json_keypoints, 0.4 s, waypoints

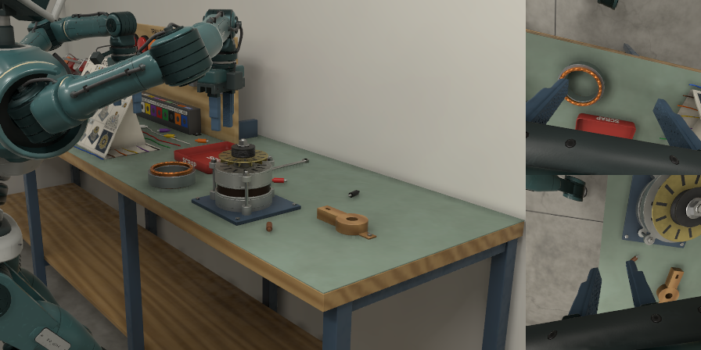R 429 -196 1090, 0 0 -100, 86 51 0, 33. L 343 228 1064, 1 1 -100, -16 99 1, 110. Base. Camera -150 -1512 1412, 44 85 -29, 89 -46 0
{"right": {"points": [429.1, -196.6, 1209.9, 405.8, -209.8, 1089.9, 451.6, -182.9, 1089.8]}, "left": {"points": [341.6, 226.5, 1184.0, 333.0, 291.8, 1064.5, 353.2, 163.3, 1063.6]}, "base": [0.0, 0.0, 0.000]}

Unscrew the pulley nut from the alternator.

{"right": {"points": [428.5, -195.6, 1211.2, 405.5, -208.7, 1091.2, 451.3, -181.8, 1091.3]}, "left": {"points": [341.2, 226.5, 1184.7, 332.5, 291.7, 1065.1, 352.6, 163.3, 1064.3]}, "base": [72.6, 29.1, 0.131]}
